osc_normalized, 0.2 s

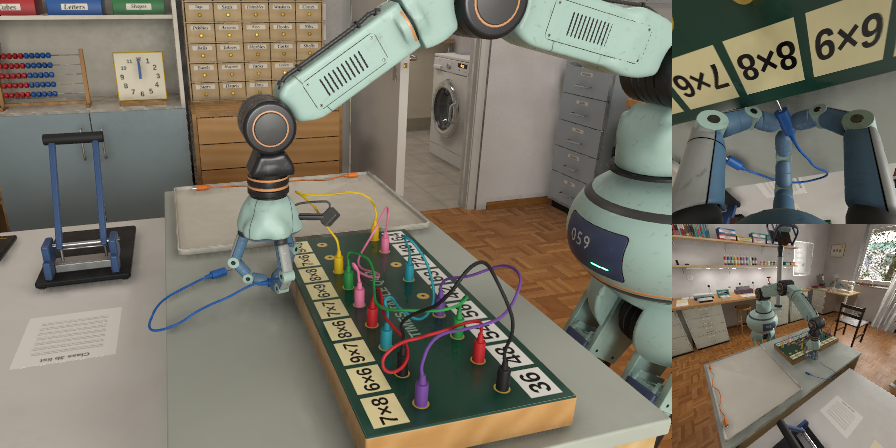R 660 1 27, 1 -1 -100, 71 70 0, 13, tips 0 -13 131, 14 8 132, -12 6 131. Base. Camera 768 777 436, -24 -90 -37, -96 26 0

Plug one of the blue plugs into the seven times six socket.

[-0.012, -0.001, 0.030, 0.000, 0.000, 0.000, 1.00, 0.000, 0.000, 0.000, 0.000, 0.000, 0.000, 0.000, 0.000, 0.000, 0.000, 0.000, 0.000]
